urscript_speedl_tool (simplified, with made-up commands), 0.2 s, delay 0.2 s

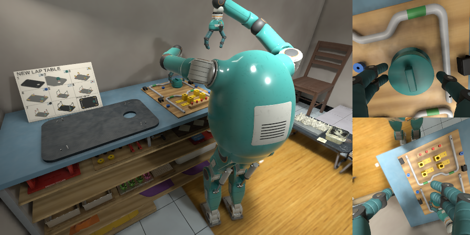R 233 254 1217, 0 100 0, -97 0 -24, 69, tips 0 -44 145, 12 43 147, -12 43 147. L 1 556 1419, -1 100 1, 94 0 34, 88, tips 0 55 145, 12 -50 146, -12 -50 146. Base. Camera 1466, -1 54 84, 100 1 0

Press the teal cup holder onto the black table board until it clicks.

right: speedl(in_tool([0.000, 0.000, 0.000, 0.00, 0.00, 0.00]), a=5)
right: rq_move(114)
right: set_thumb([0.000, 0.000, 0.000])
right: set_index([0.000, 0.000, 0.000])
right: set_middle([0.000, 0.000, 0.000])
left: speedl(in_tool([0.000, 0.000, 0.000, 0.00, 0.00, 0.00]), a=5)
left: rq_move(107)
left: set_thumb([0.000, -0.016, 0.000])
left: set_index([0.000, 0.015, 0.000])
left: set_middle([0.000, 0.014, 0.000])
set_base([0.000, 0.000, 0.00])
